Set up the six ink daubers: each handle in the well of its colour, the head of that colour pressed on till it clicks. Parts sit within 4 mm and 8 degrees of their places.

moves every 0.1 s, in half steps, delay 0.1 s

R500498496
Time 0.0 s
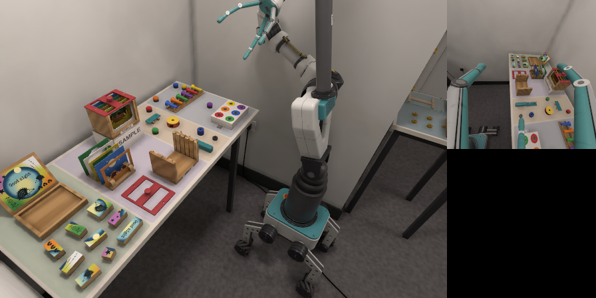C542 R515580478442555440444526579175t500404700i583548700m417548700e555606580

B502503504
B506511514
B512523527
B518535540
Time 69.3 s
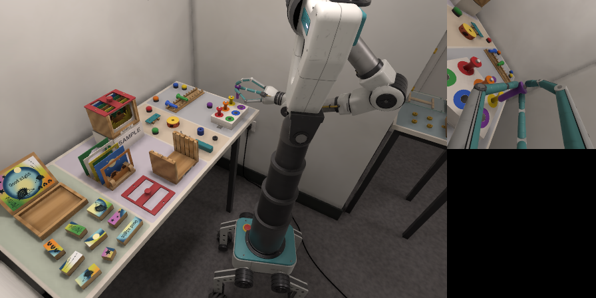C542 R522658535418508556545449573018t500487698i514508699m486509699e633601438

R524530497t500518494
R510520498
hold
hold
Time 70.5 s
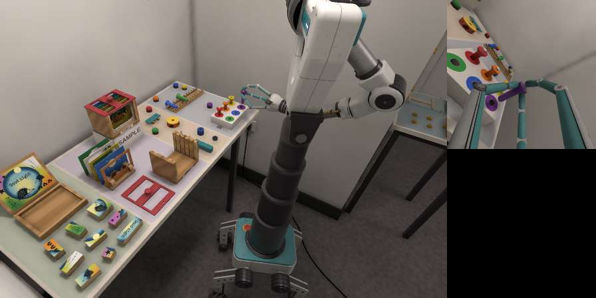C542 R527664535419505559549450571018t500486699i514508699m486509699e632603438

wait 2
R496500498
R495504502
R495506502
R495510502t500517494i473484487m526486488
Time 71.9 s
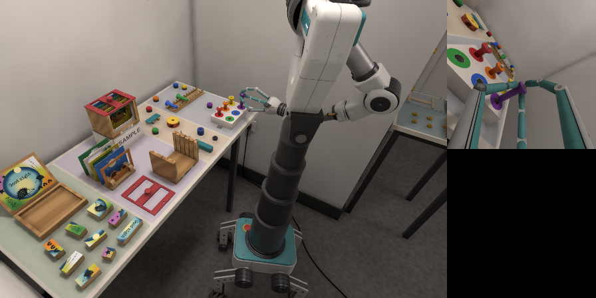C542 R526668535419505559549450571018t500486699i514508699m487509699e630606440

R497512496
R498512499
R498514499
R498514499
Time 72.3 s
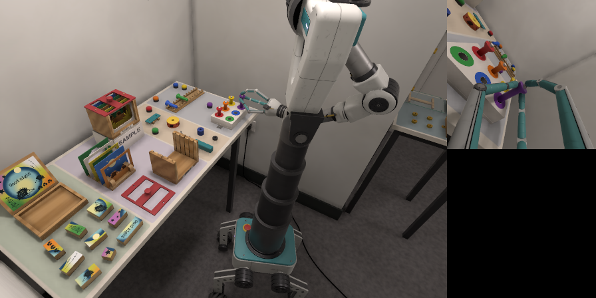C542 R526671535419505559549450571018t500486699i514508699m487509699e629607440

R498512499
R498512499i472485487m525486489
R498512499
R499514497
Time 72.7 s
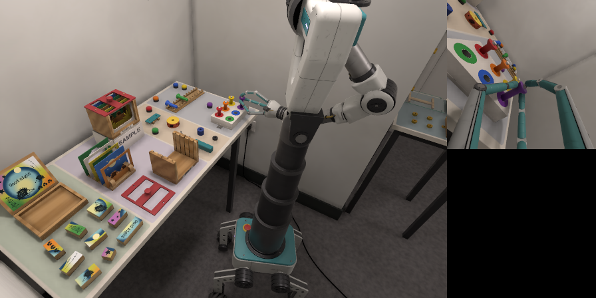C542 R526673535419505559549450571018t500486699i514508699m486508699e629608441

R497512496
R497512496
R498512499
R498514499
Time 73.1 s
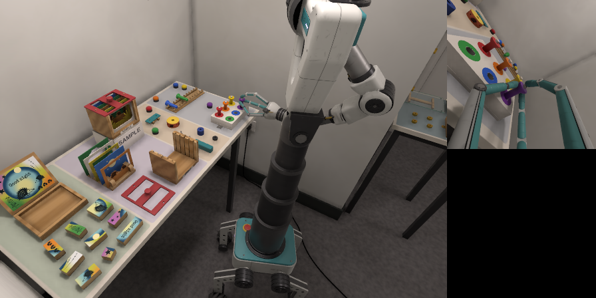C542 R526675535419505559549450571018t500486699i514508699m487509699e628609442

R498510499
hold
hold
hold
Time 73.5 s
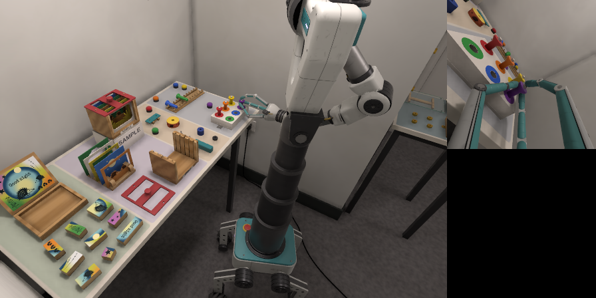C542 R526677535419505559549450571018t500486699i514508699m486508699e627610443

R499500497t500513496i479489491m519489492
Rt500504499i493496498m507496498
R502498496t500499500i501500500m499500500
R505496494t500499500i501501500m499501500
R516482486t500498500i501501500m499501500
R523466478499500497500t500498500i501501500m499501500
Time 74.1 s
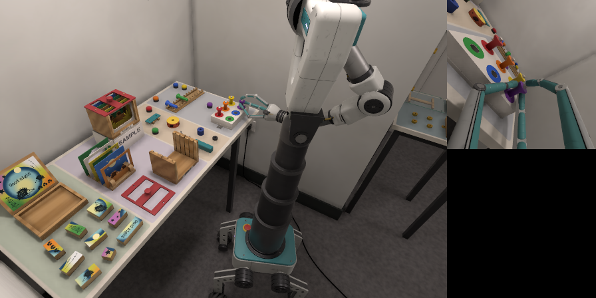C542 R527677534419505559549450572023t500484699i516509700m484510699e628609442

R511448483496498491500t500494500i505503500m495502500
R488438494494494486500t500493500m494503500
R457442509492490480500m496502500
R434452523491488478500
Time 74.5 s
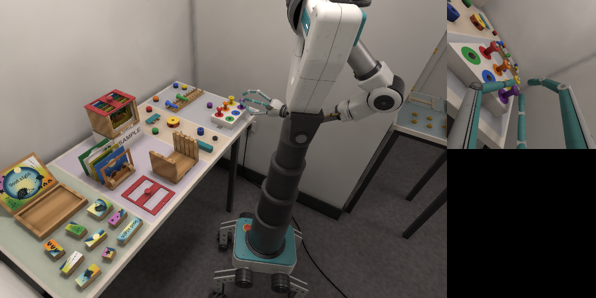C542 R527669533418512557544449574035t500476699i520512700m479512699e633602439

R417464530491486478500
R409472532491486478500
R405476532491484478500
R402480533492486476500
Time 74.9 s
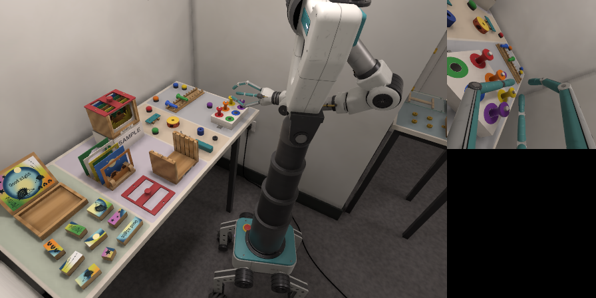C542 R515665537417523550533448579036t500476699i521512700m479513699e633604443

R403484531490486475500
R402486528490488475500
R404490525488490476500
R404496520486492475500
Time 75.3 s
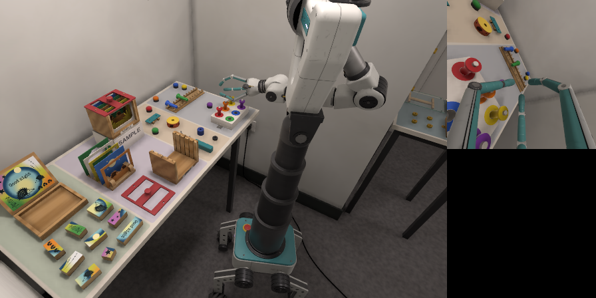C542 R499664541417537542520449584036t500476699i521512700m479513699e629611454

R404502516485496477500e436560582
R404508511483498476500e423560580
R402514506481500475500
R402518503480504474500
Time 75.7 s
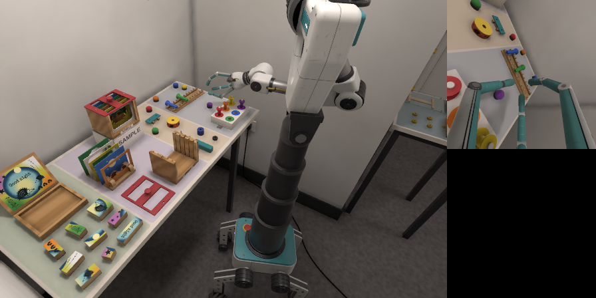C542 R483666544423553536510455589036t500476699i521512700m479513699e615623468

R399526500478506473500
R396530496479510471500
R395530493477510470500
R392528492476512468500
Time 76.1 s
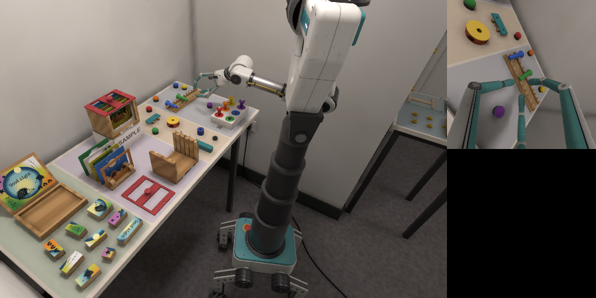C542 R469671544432566532508464593036t500476699i521512700m479513699e600631475

R390522495475512465500e330532568
R386516498476512463500e319520573
R386504502477510461500
R389496506478510460500
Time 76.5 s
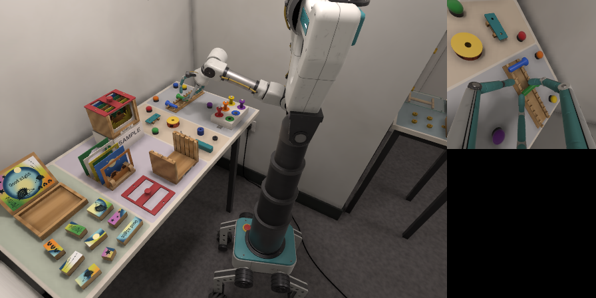C542 R449677542450583525508476597036t500476699i521512700m479513699e566638487

R397486508479508458500
R410484510478506455500
R426488509478504455500
R439494509477502457500
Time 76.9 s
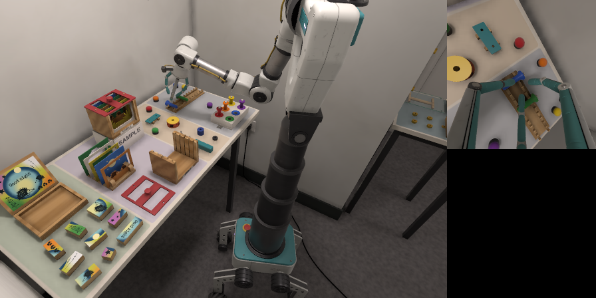C542 R435676544473595516508486599036t500476699i521512700m479513699e535632496

R456502507477500461500
R466508505478500464500
R478512504479500467500
R485512503482500470500
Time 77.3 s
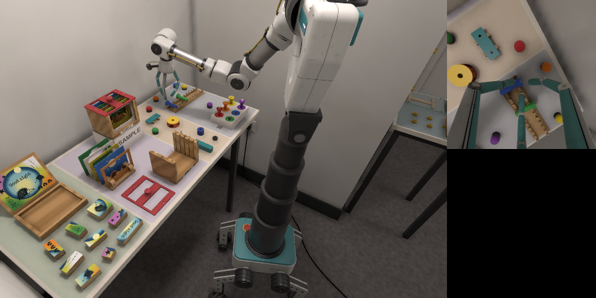C542 R430678544494600504506497600036t500476699i521512700m479513699e515622501

R492512503485500477500
R496510500489500483500
R498506499492500489500
R501502498495500493500
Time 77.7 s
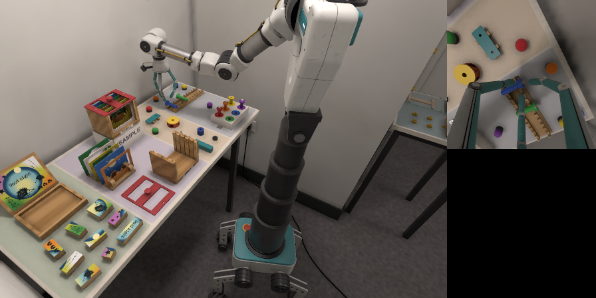C542 R429681544506600496506504600036t500476699i521512700m479513699e505614503

R501502498496500495500
R501500498497500496500
hold
hold
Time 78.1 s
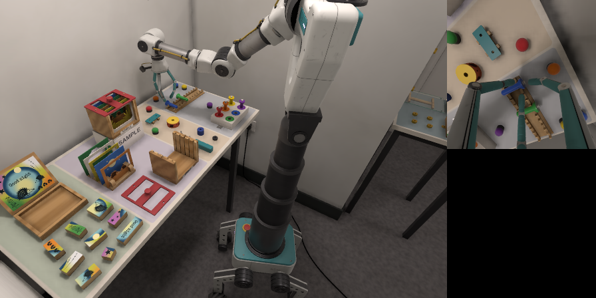C542 R429681544509599494506506600036t500476699i521512700m479513699e503613504

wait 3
R504496497
R506494496
hold
hold
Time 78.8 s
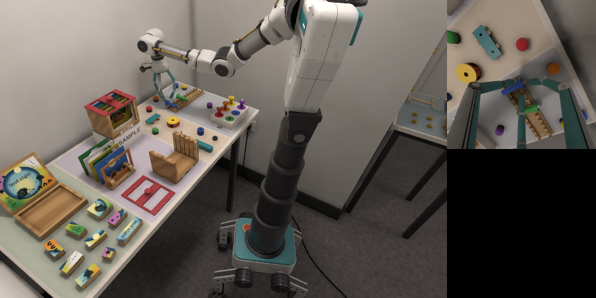C542 R429681544509599494506506600036t500476699i521512700m479513699e504613504

hold
R504498497
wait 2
R502502501
R501510503
R499518502
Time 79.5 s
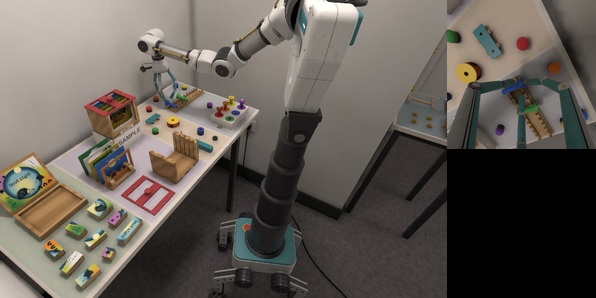C542 R429682544509599494506506600036t500476699i521512700m479513699e504613504

R500524500
R501524498
R501524498
R501520498
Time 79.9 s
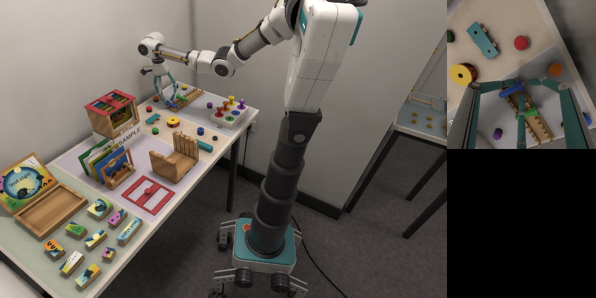C542 R429686545509599494506506600036t500476699i521512700m479513699e503612504

R501514498
R502506496
hold
hold
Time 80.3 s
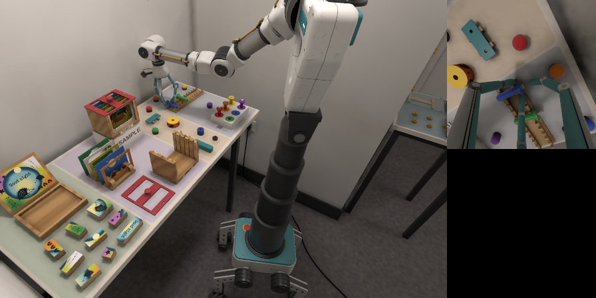C542 R429688545509599494506506600036t500476699i521512700m479513699e503612504

hold
Rt500502500i497498499m502499500
Rt500504500i495497499m504498500
Ri496497500m504498500
Rt500504500i497498500m504498500
Rt500504500i497498500m504497500
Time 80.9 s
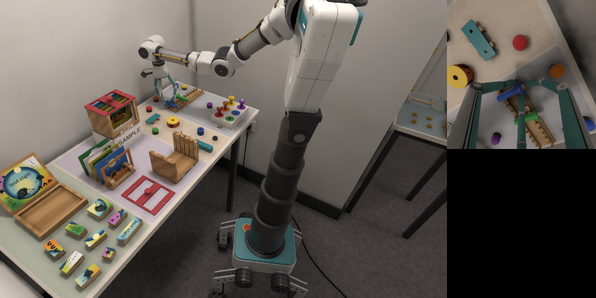C542 R429688545509599494506506600027t500480699i517509699m482511699e503612504

Rt500504500i496498500
Rt500504500m504497500
Rt500501500i499500500m501499500
Rt500508497i490494496m511494496
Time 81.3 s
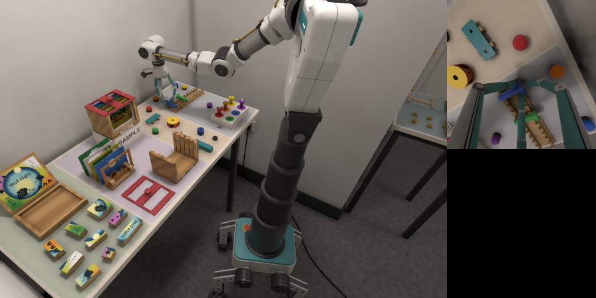C542 R429688545509599494506506600021t500483700i515508700m485509700e503612503

Rt500515494i480488491m520488491
R504496497502500501500t500513495i482489492m518489492
R504492497504500505500
R505486496506498510500m517490493
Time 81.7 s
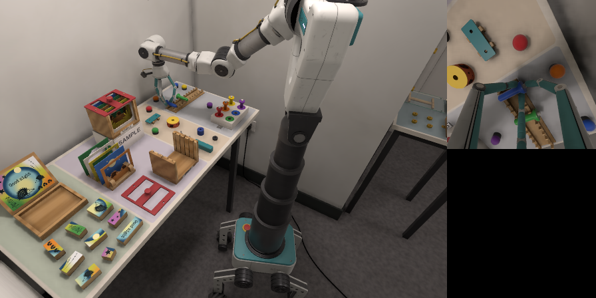C542 R429688545509599494506505600018t500485698i513508699m486508699e503612503

R507480495510498516500i483490493
R509474491513498523500
R514470487515498528500e577554490
R515470483518496531500e590558486
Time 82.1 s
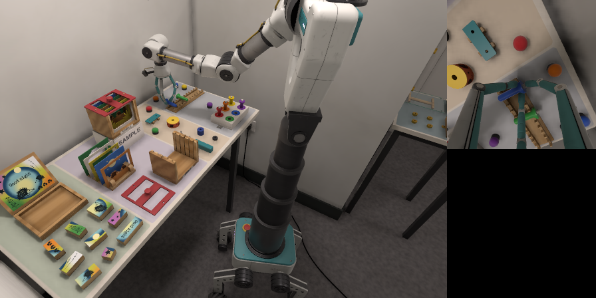C542 R429686545500600500505500600018t500485698i513508699m486508699e513620502

R521470477520494535500e602560481
R527474469524492537500
R535480457525490540500
R545484451524488541500
